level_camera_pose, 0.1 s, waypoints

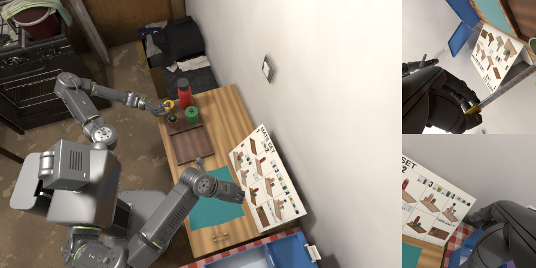R 53 885 211, 0 100 0, 100 0 -3, 81, tips 13 -10 103, 18 89 104, 3 90 105, -11 90 102, -24 88 86. L -204 1085 689, 96 0 28, -28 4 96, 7, tips 13 -28 104, 21 -47 106, 5 -49 105, -8 -35 47, -18 -35 43. Base. Camera 1300, -4 90 44, 100 4 0
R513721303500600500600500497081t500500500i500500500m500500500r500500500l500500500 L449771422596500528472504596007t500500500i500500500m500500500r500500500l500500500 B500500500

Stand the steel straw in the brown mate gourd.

L449787422596501528472504596000t502488496i498507498m500504498r500501501l501501501 B500501500
